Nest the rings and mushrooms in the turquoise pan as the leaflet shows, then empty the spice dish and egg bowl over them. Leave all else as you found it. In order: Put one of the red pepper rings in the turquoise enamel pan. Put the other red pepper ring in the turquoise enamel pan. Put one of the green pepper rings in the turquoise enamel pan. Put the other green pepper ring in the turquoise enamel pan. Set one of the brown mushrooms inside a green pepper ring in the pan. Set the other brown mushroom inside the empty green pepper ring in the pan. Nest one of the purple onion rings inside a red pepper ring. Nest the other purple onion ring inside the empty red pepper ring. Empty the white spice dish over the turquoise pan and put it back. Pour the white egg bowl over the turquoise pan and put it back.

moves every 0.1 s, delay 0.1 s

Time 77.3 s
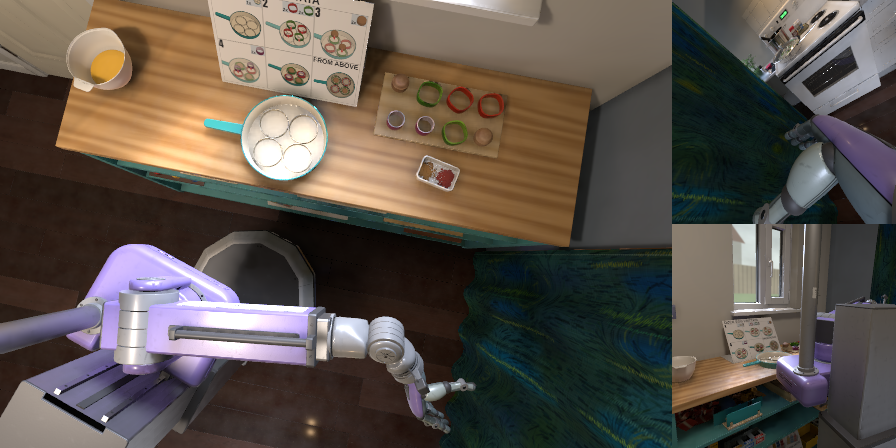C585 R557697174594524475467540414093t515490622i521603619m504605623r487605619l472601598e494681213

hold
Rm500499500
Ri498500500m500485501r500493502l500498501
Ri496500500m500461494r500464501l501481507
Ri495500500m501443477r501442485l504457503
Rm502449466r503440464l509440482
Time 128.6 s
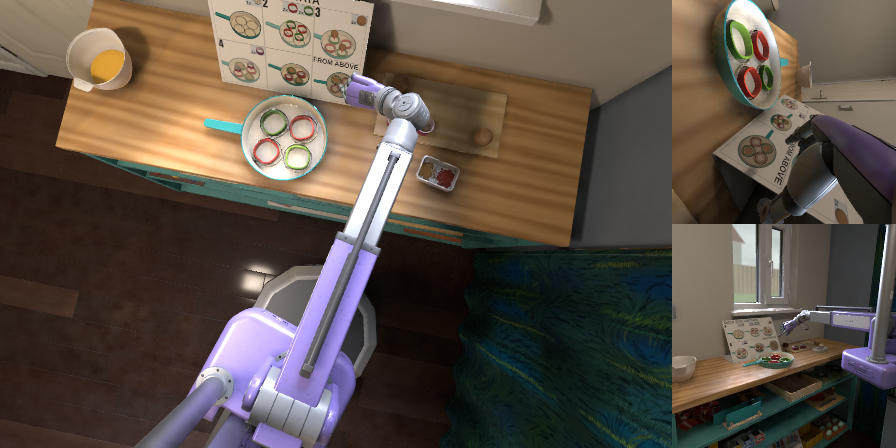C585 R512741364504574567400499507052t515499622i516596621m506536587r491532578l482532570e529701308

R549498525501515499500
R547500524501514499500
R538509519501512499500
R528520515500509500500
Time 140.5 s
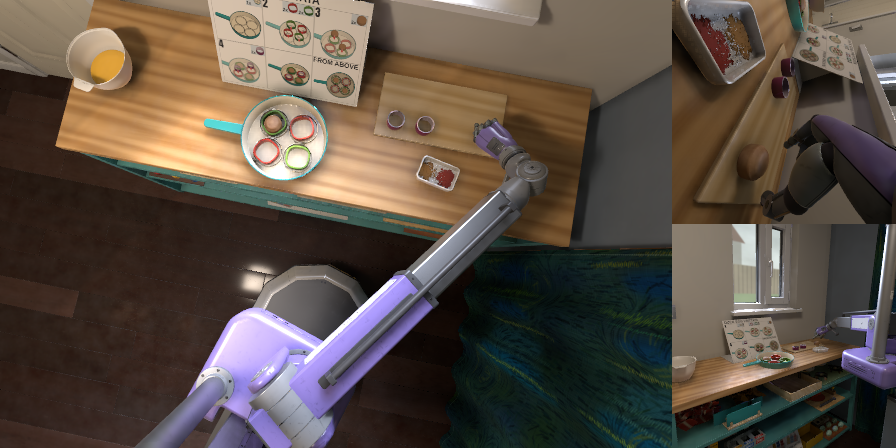C585 R603758338535574558414501552040t515507622i515588622m506536587r492531578l482532570e592715280

R500512500t500503500i500495501
R500517500
R500517499i499494501
R499515499t500502500i499495500
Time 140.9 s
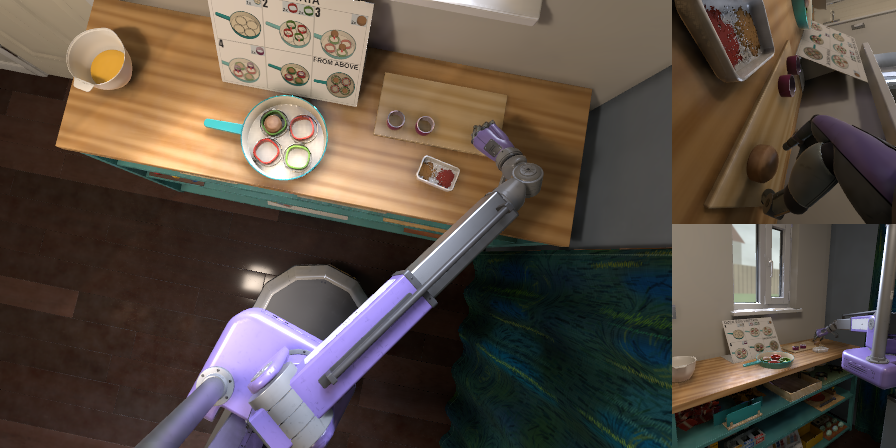C585 R603764338536573558415500552036t515509622i515584623m506536587r492531578l482532570e592719280

R499511499i500497500
R499505499t500502500i500498500
Rt500503500i500497500
R500499499t500504500i500496500
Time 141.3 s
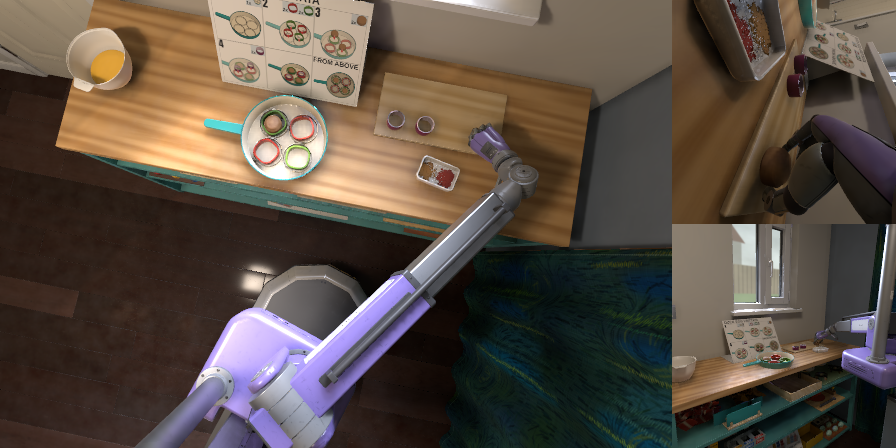C585 R603768338536573558415500552031t515512622i515580623m506536587r492531578l482532570e591724280

Rt500504500i500497500
Rt500504500i500501500
Ri500497500m500500499r500500499
Rt501507499i501492500m500499496r500499496l501500498
Rt501510498i501487499m500498496l502499496
Rm500498496r500499496
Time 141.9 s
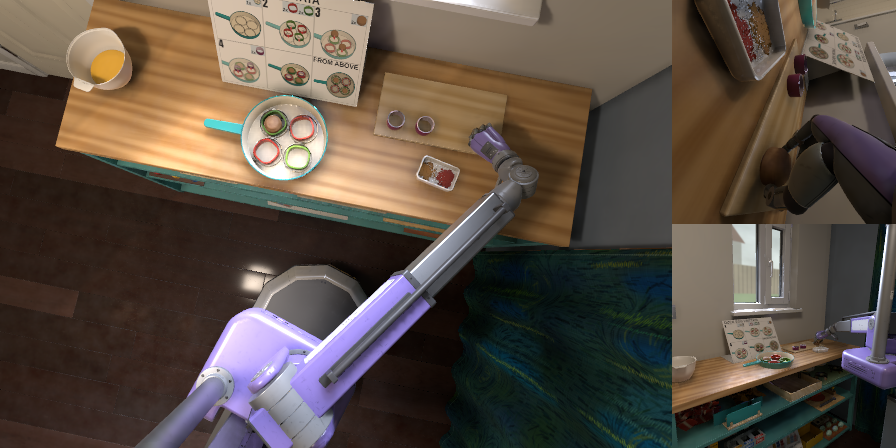C585 R603768338536573558415500552027t515515622i515578623m506536585r492531577l482532570e592724280

Rt501513498i501486499m500498496r500499496l502499496
Rt501514498m500498496r500499496l501499496
R498494499m500499496r500499496l501499496
R496485499m500499496r500499496l501499496
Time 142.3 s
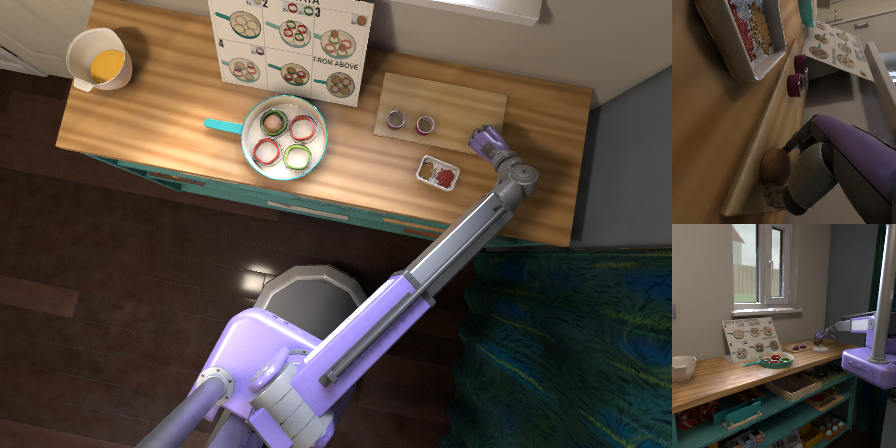C585 R603768338536573558415500552023t515516622i515575623m506533580r492530573l483531564e592724280

R487476498500498500500m500499496r500499496l501500497
R475472496500496500500m500499496r500499496
R462474494500494500500m500499496r500499496l500501498
R452479493500493500500
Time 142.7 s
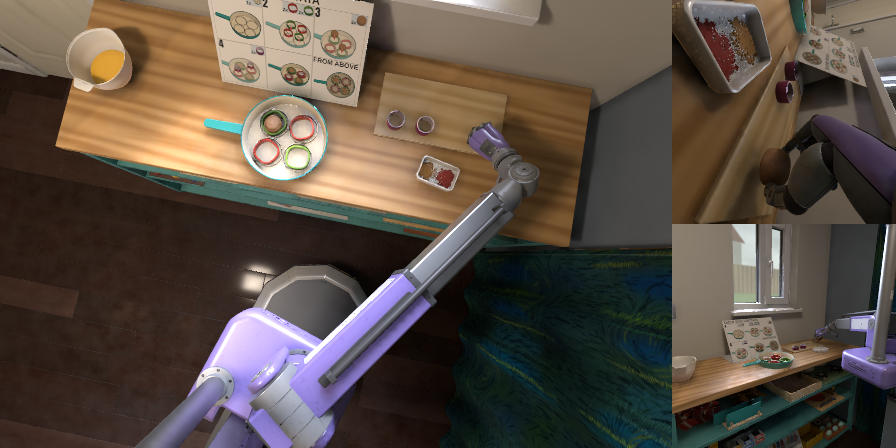C585 R598760337534573559414500550022t515516622i515575623m507532575r492529569l484530560e587717279

R447486493500492501500m500500497r500500496l500501499
R445492493501491501500
R445495493501491500500
R444497493500491500500m500501498r500501497
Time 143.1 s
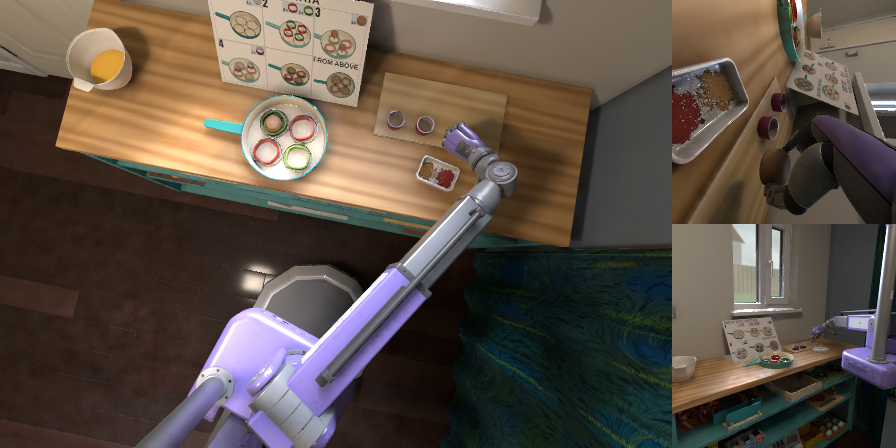C585 R576754335528573562409500541022t515516622i515575623m507532572r492528565l483531557e572712277

R445499493500492501500
R445500493500492501500
R444499492500491501500
R444499492500491500500
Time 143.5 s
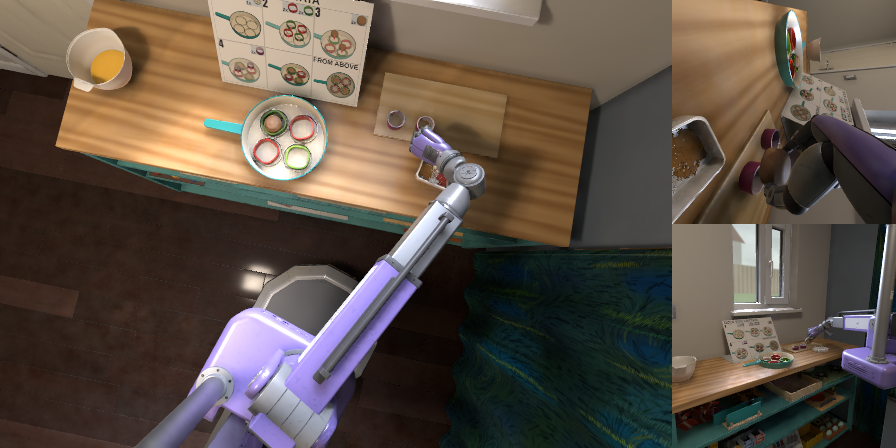C585 R553754332520573565405500530022t515516622i515575623m507533570r492529564l483531557e554711275

R445499493500491500500
R444499493500491501500
R444498493500491501500
R445498492500491500500
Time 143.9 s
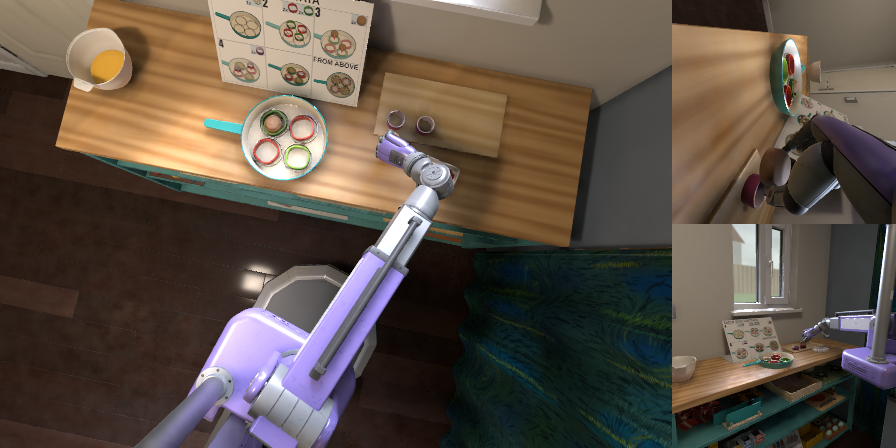C585 R529754330512573567402500518022t515516622i515575623m507533570r493529564l483531557e537711273

R446499492500491500500
R445499493500491501500
R445499493500491501500
R445499493500492501500
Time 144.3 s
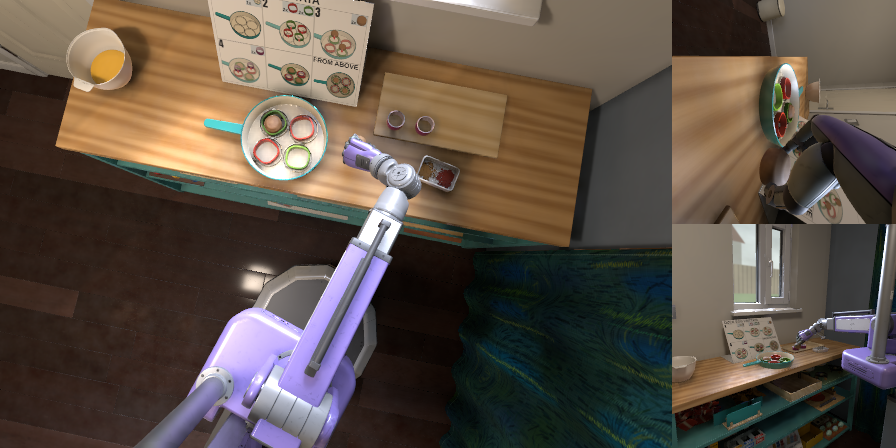C585 R506754327504573568400500506022t515516622i515575623m507533570r493529564l483531557e521710271

R446501493500492501500
R446502493500491501500
R448505493500491500500
R452508494500492500500
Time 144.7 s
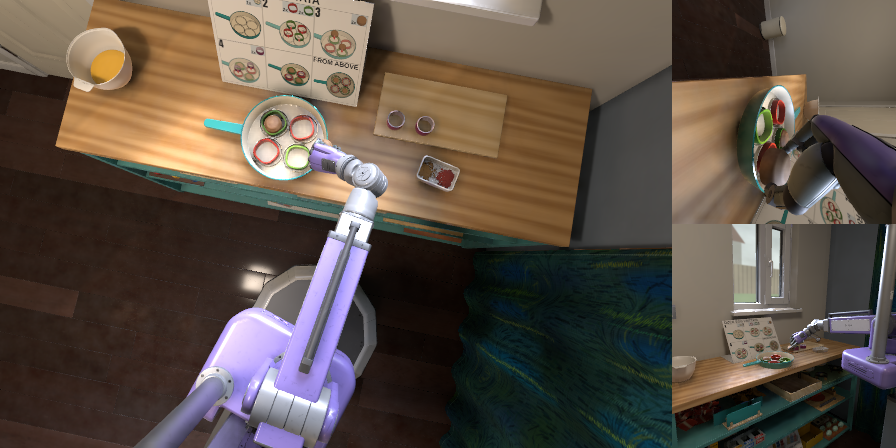C585 R483754324496573568400500494022t515516622i515575623m507533570r493529564l483531557e505711271

R462511495500494501500
R477512497500496501500
R490510498
R497505499
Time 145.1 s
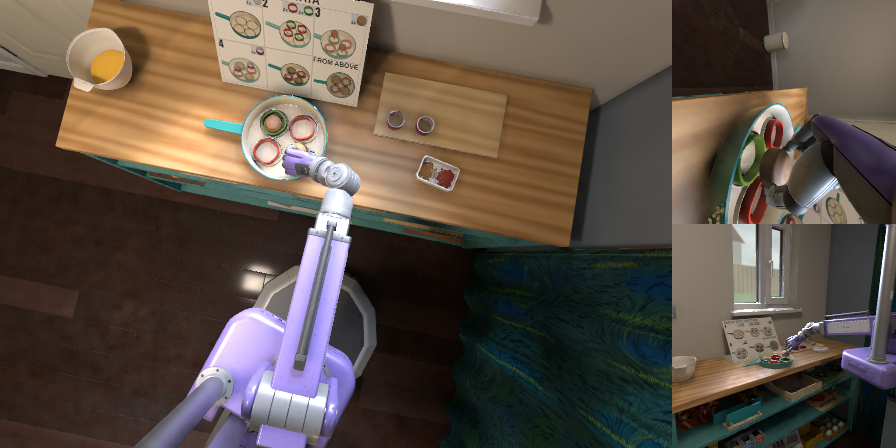C585 R466759322490573567401500485022t515516622i515575623m507533570r493529564l483531557e493714271

hold
hold
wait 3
R502499499
hold
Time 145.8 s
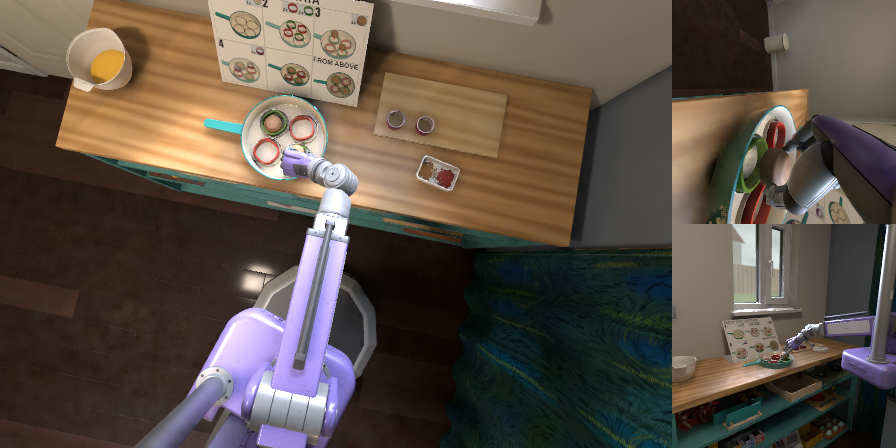C585 R465760322490573567401500485022t515516622i515575623m507533570r493529564l483531557e493716271

hold
hold
R500504498
R500509498
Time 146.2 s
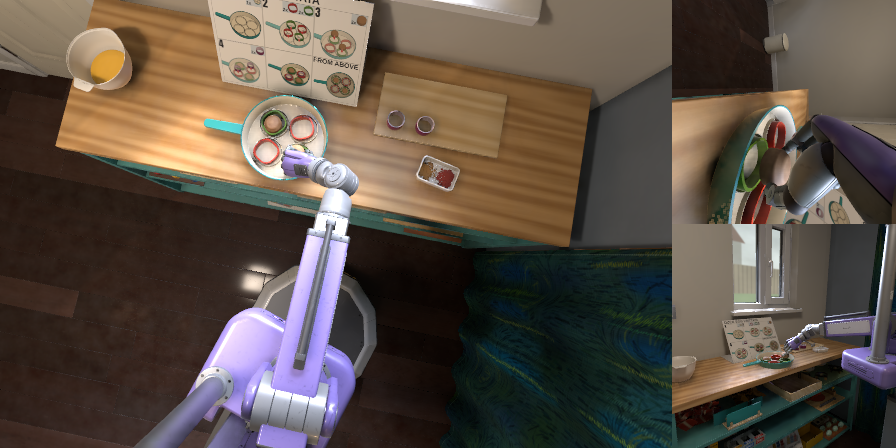C585 R466760322490573567401500485022t515516622i515575623m507533570r493529564l483531557e493716271

R501512498
R501511499
R501510499
R500508499
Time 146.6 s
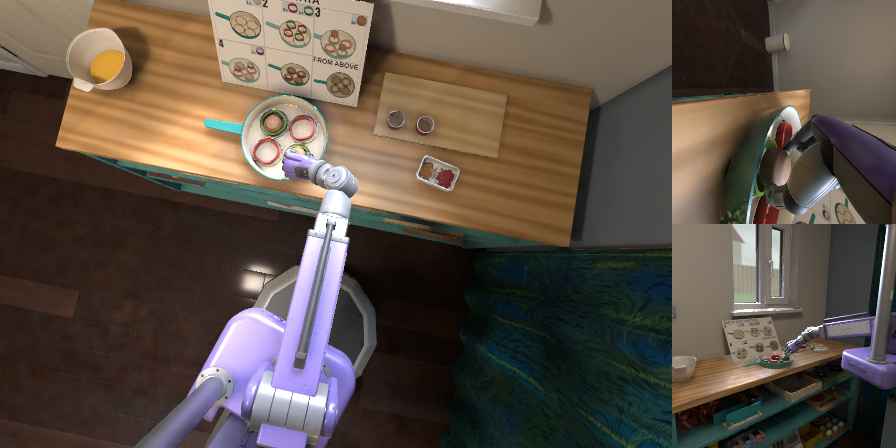C585 R466765322490573567401500485022t515516622i515575623m507533570r493529564l483531557e493719271

R500505499
hold
hold
hold
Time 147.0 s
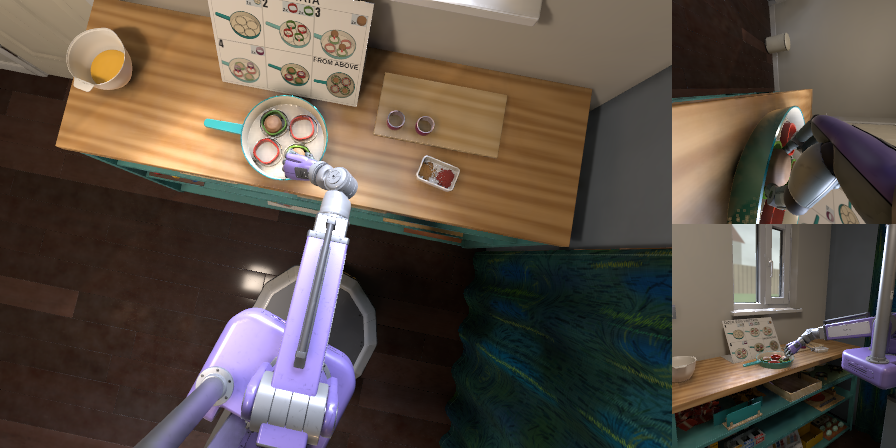C585 R465767322490573567401500485022t513516622i515575623m507533570r493529564l483531557e493721271

R501499499t501506499i500494499r500500499l501500500
R501498499t500501500i500501500r500500499l501500500
Rt500499500r499500500l500500501
R501497500t500499500r499500500l500500501
Rt500499500i500499500r500500499
R501495499t500499500i500501500r500500499
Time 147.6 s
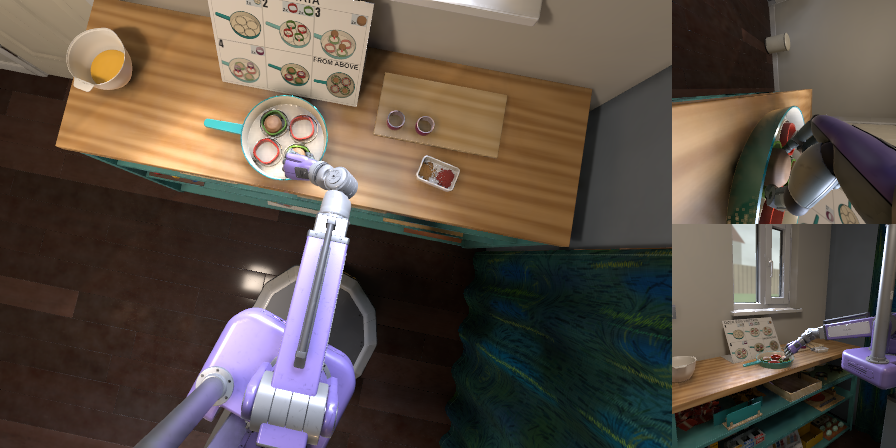C585 R466767322490573567401500485025t514514622i515577623m507533570r492529565l483531557e493721271

R503488500500501500500t500495500i500504500m500500501r500500501
R507481502500502500500t501492499i501510499m500502505r499501505l500501504
R519478506500505500500t501490499i500510499m500501510r499501506l500500508
R531477511500507500500t501492500i500508499m500502509l500501510
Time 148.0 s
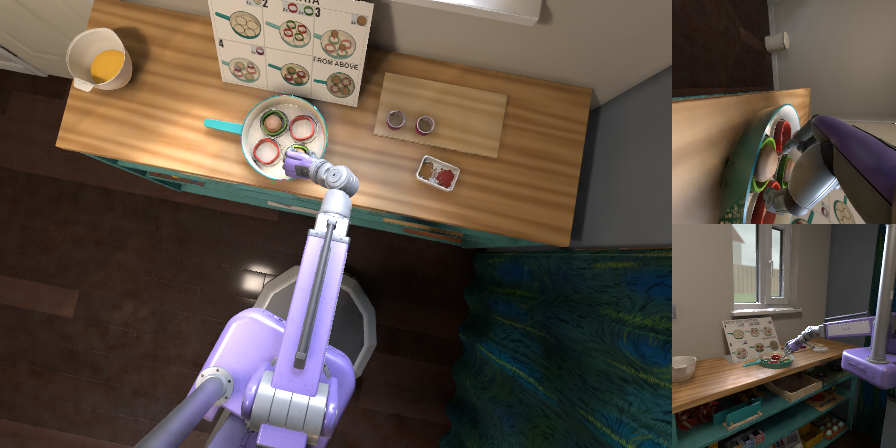C585 R467763322491574567401500486032t514510622i515582623m507533571r492529566l483531558e494717271

R541481515500510501500t501497500m500502508r500500506l500500506
R546487517500511501500t501500500i500501500m500502507r500500505
R549492518500512500500t500502500m500501506r500501503l500501502
R550495518500513499500t500502500r500501502l500501502
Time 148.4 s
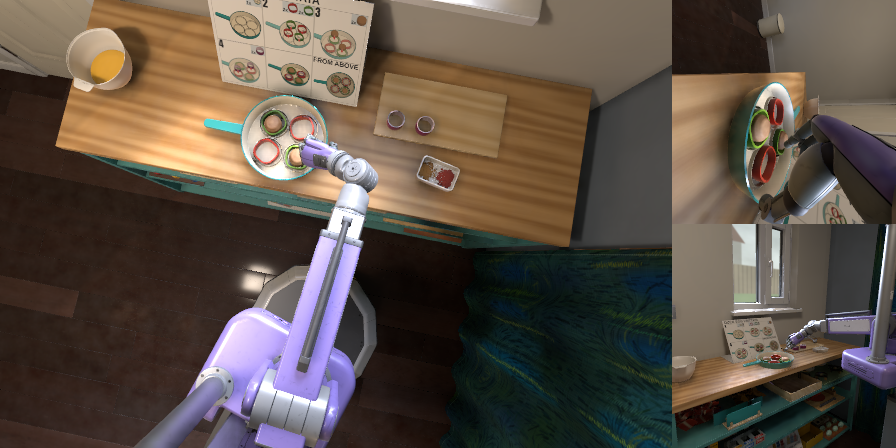C585 R483755328498574567400499499044t515504622i515590622m507535583r492530575l482531566e504712274

R550498518500513499500t500502500r500501502l500501504
R551499519500513500500
R550500519500513500500l500500502
R550500519500513500500l500500501
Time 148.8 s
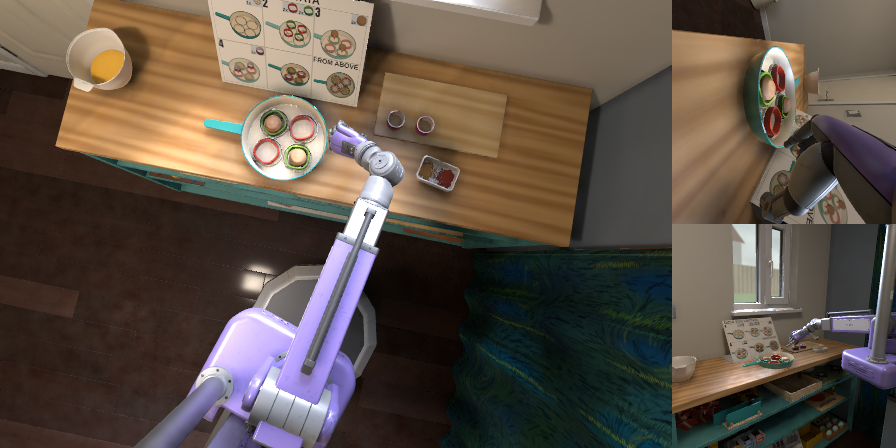C585 R503754336510574566401499516042t515506622i515589622m507536586r492531578l482532570e517711279

R549500519500512499500
R550501519500512499500
R547503518500512499500
R542505515500511500500
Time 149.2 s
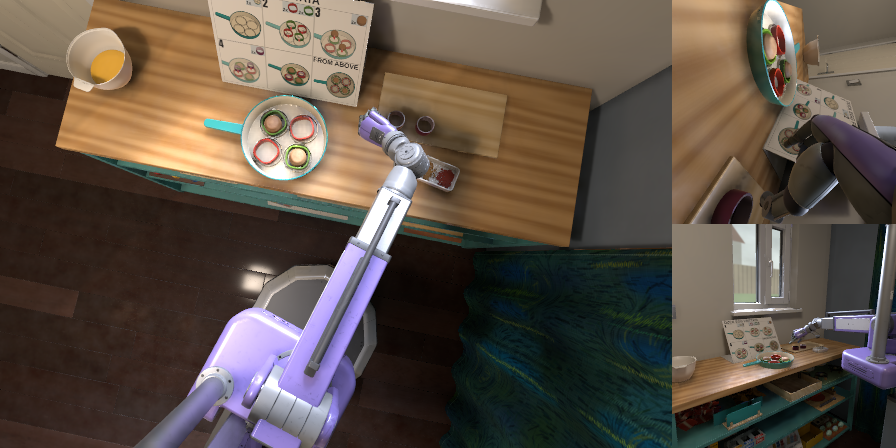C585 R524755345521575563406499533041t515506622i515589622m507536586r492531578l482532570e530711285

R530507511501508500500
R518507506501505499500
R508504502
hold
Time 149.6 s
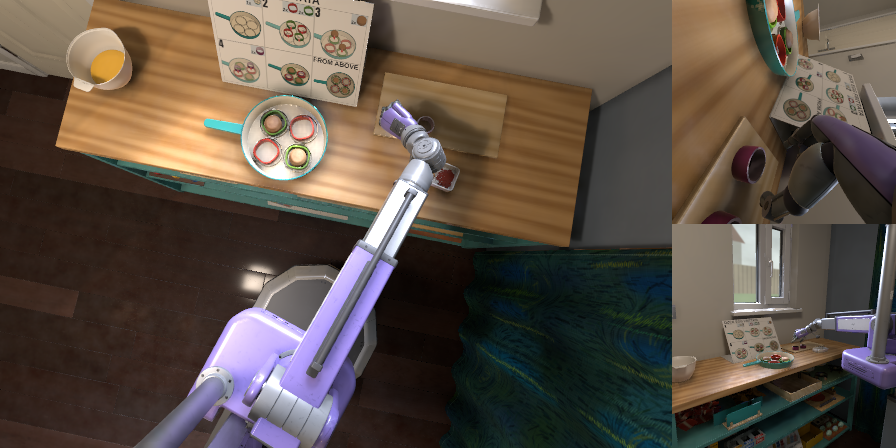C585 R538757350528575560410499544041t515506622i515589622m507536586r492531578l482532570e538714288

hold
hold
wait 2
R499500499
hold
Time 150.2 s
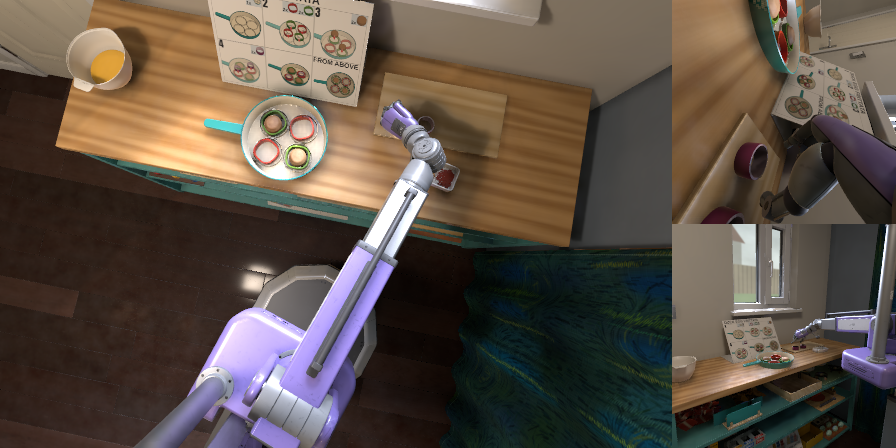C585 R539758350529574560410500544041t515506622i515589622m507536586r492531578l482532570e538714288

hold
hold
R500505499t500502500i500497500
R499511499t500504500i500495500
R499516500i500495500
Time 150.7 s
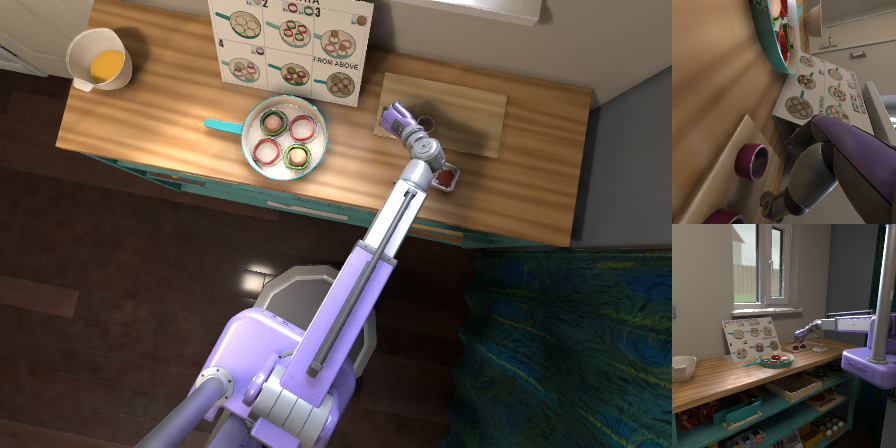C585 R538759350529574560410500544041t515506622i516588622m507536586r492531578l482532570e538715289

R499517500i500494500
R500515499499500500500i500492500
R500511498t500501500i500491500
R500505499t500502500i500493500
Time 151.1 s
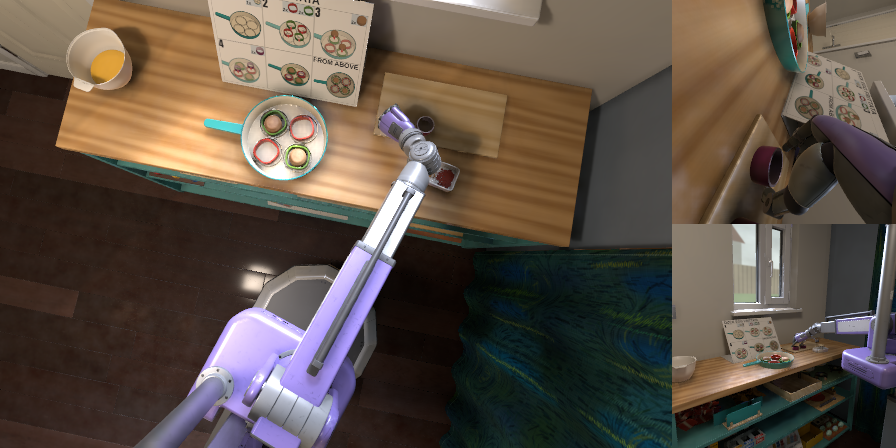C585 R538766350529575560410500544033t515510622i516580622m507536586r492531578l482532570e537721289

R500501499t500503500i500495500
Rt500501500i500500501
Rt500504500i500496500m500500499r500500499l501500500
Rt501509499i501490499m500499496r500499496l501499497
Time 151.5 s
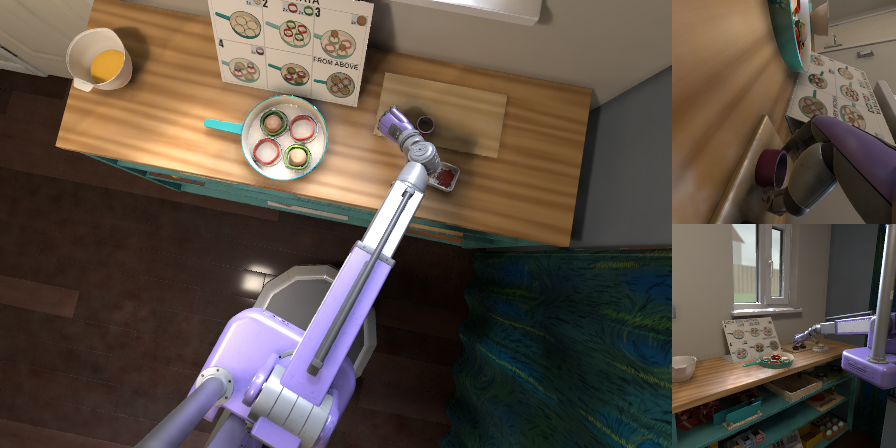C585 R538768350529575559410500544029t515511622i515576623m507536586r492531578l482532570e537722289

Rt501510499i501488499m500498496l502499496
Rt501511498i501486498m500498496r500499496
Rt501511498m500498496r500499496l502500496
Rm500499496r500499496l501499496
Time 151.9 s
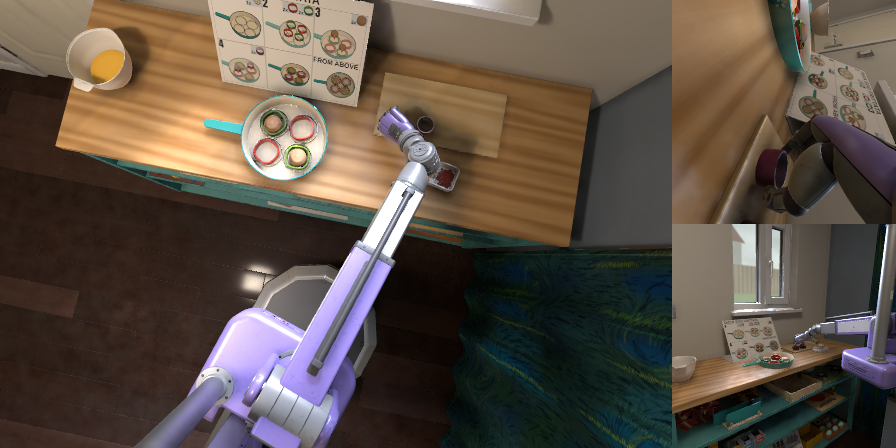C585 R538768350529575559410500544026t515513622i515575623m507534582r492530574l483531566e537722289

Ri501488499m500499496r500499496l501499496
Rm500499496r500499496l500499496
R499494499m500499496r500499496
R496484499i501486499m500499496r500499496l500500498
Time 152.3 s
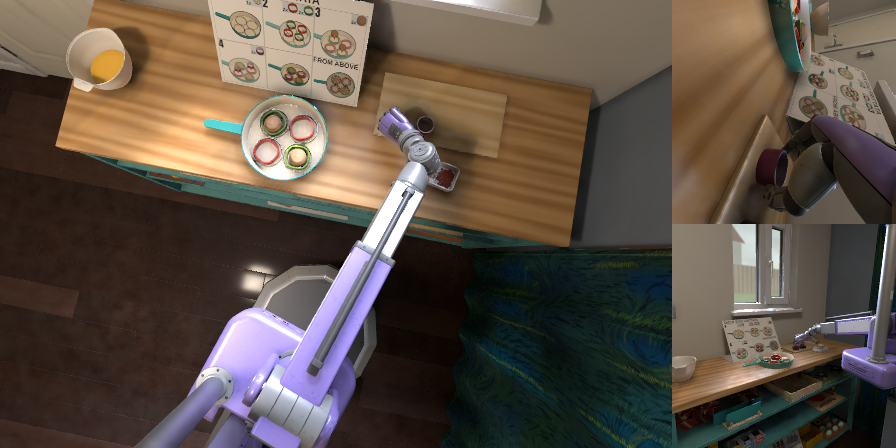C585 R538768350529575559410500544025t515514622i515575623m507533577r492529570l484530561e537722289

R486476498t500509499m500499496r500499496l501501498
R472473497
R459476496i502487498m500500497r500500497l500501499
R450481495
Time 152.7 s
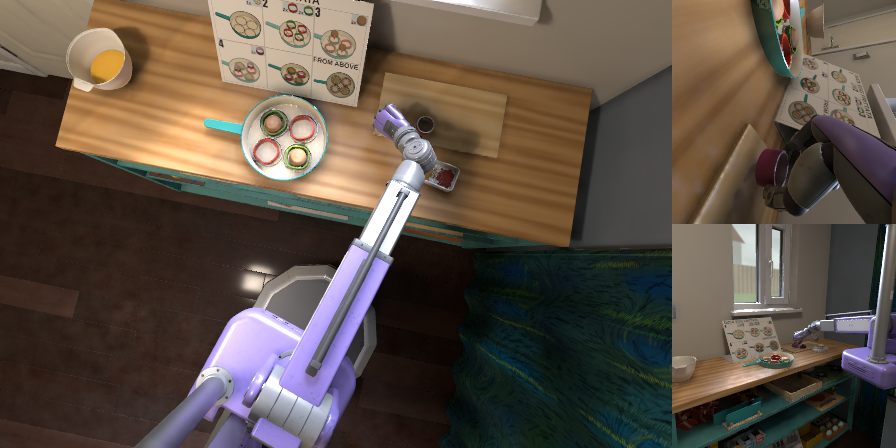C585 R532760350529575559410500544024t515514622i515575623m507531572r492528567l484531558e532715288

R445488495
R443492495
R443496495m500501499r500501498l501500500
R442498495
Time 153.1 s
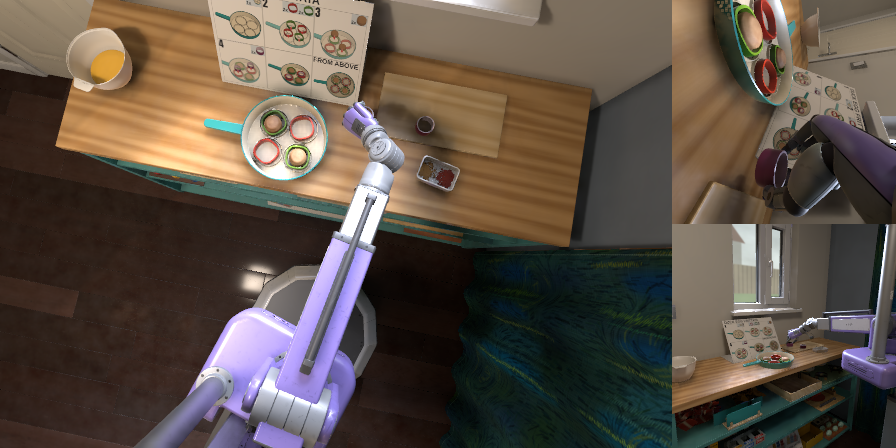C585 R510754348530575559411501545025t515513622i515574623m507532571r492528565l483531557e513711285

R442500495
R443502494
R445504494
R449507495
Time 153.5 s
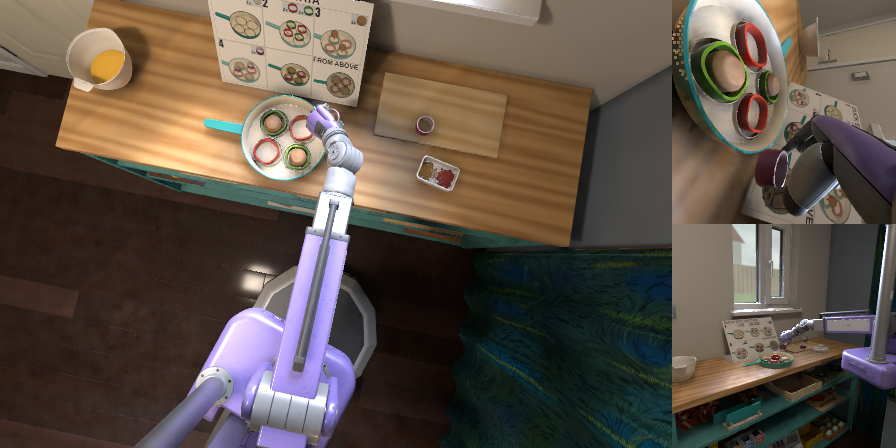C585 R486755346530575559411501545025t515513622i515574623m507533570r493529565l483531557e493711282

R459510496
R474512497
R488509498
R496505499
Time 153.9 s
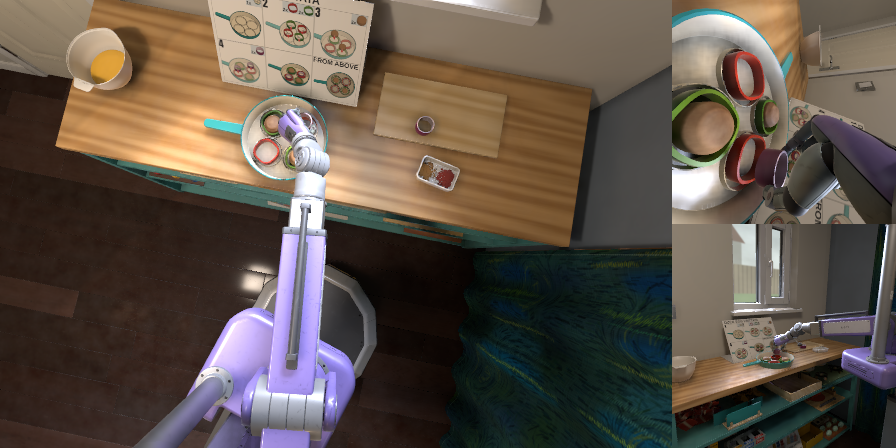C585 R469759345530575559411501545025t515513622i515574623m507533570r493529565l483531557e479714281

hold
hold
Rt499511498i501487499r499500498
hold
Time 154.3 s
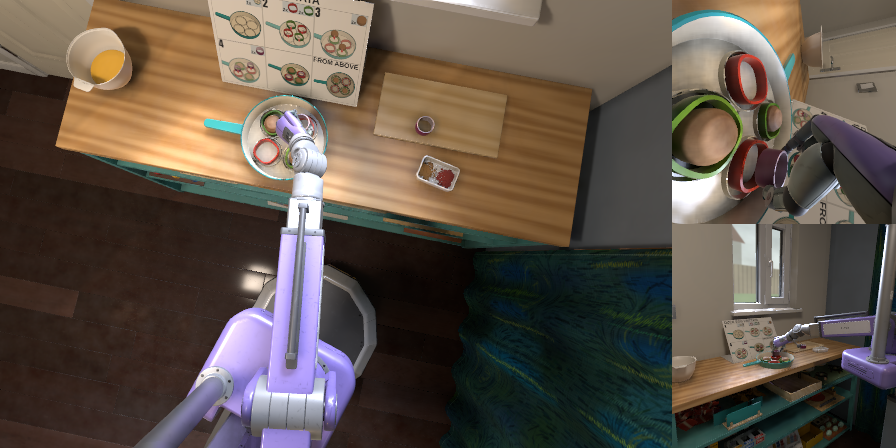C585 R467760345529575559410500544025t515513622i515574623m507533570r493529564l483531557e478715281

hold
R501499499
hold
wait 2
R501504499
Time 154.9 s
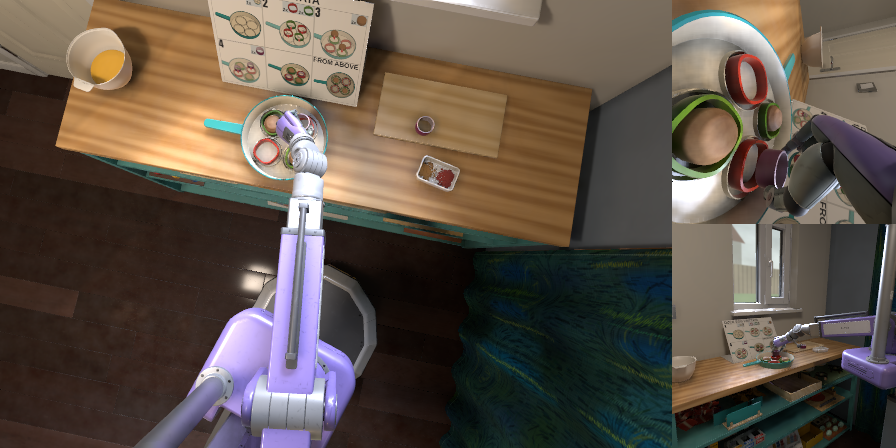C585 R467760345529575559410500544025t514514622i515575623m507533570r492528564l483531556e478715281

R502509498
R502511498
R501511499
R500510499
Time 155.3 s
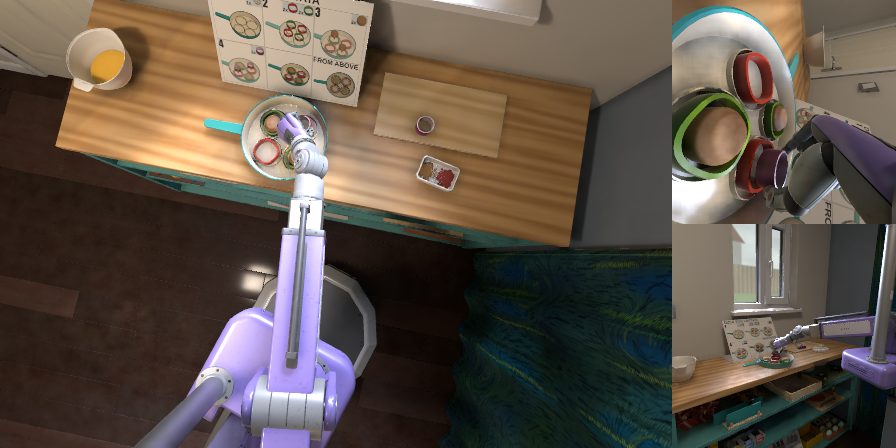C585 R468764345529575559410500544025t514514622i515575623m507533570r492528564l483531556e478719281

R500508499
R501504499
R501501499
Rt502510498
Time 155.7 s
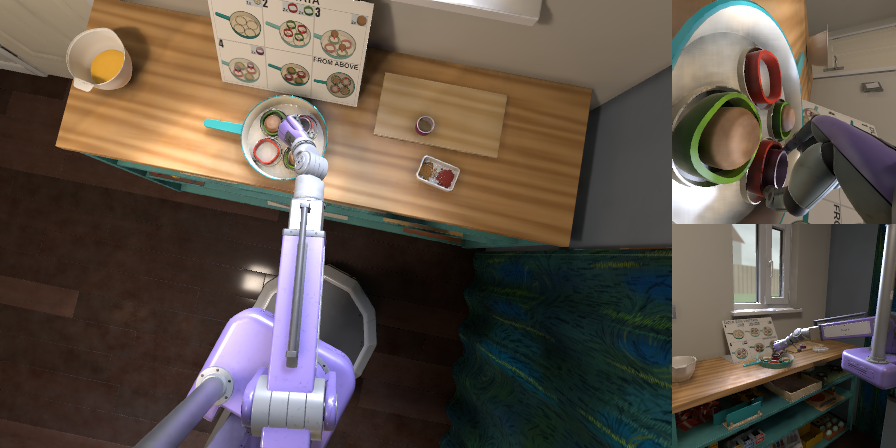C585 R468767345529575559410500544025t514514622i515575623m507533570r492528564l483531556e478721281

hold
hold
Rt501505499i501494499r500500499
R500498499t499500500i500499500r500500501l501500500
